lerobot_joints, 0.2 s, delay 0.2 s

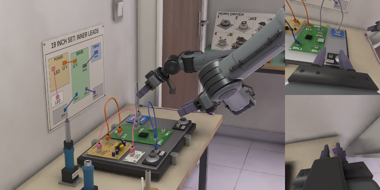R joints 27 17 6 53 -19 -35 14, 704 -432 61, 71 -4 -71, -6 -100 0, 25. L joints 50 -2 -118 84 61 -80 -126, 447 -121 116, 84 -8 -53, -10 -100 0, 43. Torso joints 469. Base. Camera 169 1344 645, 27 -91 -30, -96 -28 0
{"right_j1.pos": 27.3, "right_j2.pos": 17.3, "right_j3.pos": 5.9, "right_j4.pos": 53.1, "right_j5.pos": -19.3, "right_j6.pos": -34.8, "right_j7.pos": 13.6, "right_grip.pos": 26, "left_j1.pos": 49.8, "left_j2.pos": -1.9, "left_j3.pos": -118.4, "left_j4.pos": 84.0, "left_j5.pos": 60.9, "left_j6.pos": -80.4, "left_j7.pos": -125.5, "left_grip.pos": 46, "t1.pos": 468.8, "forward.pos": 0.0, "left.pos": 0.0, "turn_left.pos": 0.0}

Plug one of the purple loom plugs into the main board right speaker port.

{"right_j1.pos": 30.5, "right_j2.pos": 17.1, "right_j3.pos": 4.2, "right_j4.pos": 42.2, "right_j5.pos": -17.4, "right_j6.pos": -27.8, "right_j7.pos": 10.6, "right_grip.pos": 26, "left_j1.pos": 49.7, "left_j2.pos": -1.8, "left_j3.pos": -118.4, "left_j4.pos": 84.0, "left_j5.pos": 60.9, "left_j6.pos": -80.4, "left_j7.pos": -125.5, "left_grip.pos": 46, "t1.pos": 468.9, "forward.pos": 0.1, "left.pos": 0.0, "turn_left.pos": 0.0}
